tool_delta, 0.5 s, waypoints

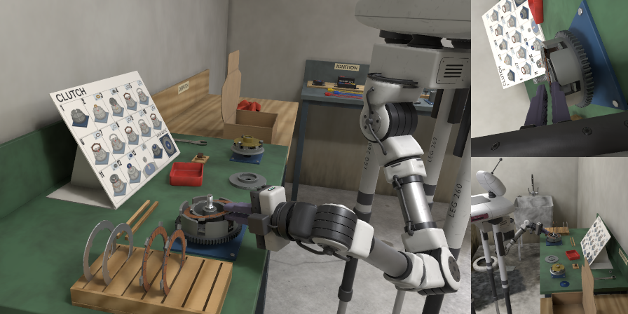R 13 375 696, -75 25 62, 19 97 -16, 8. Base. Camera 424, 2 35 94, 100 -6 0

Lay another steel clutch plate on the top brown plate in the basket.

R499500476500500501501 B500500500
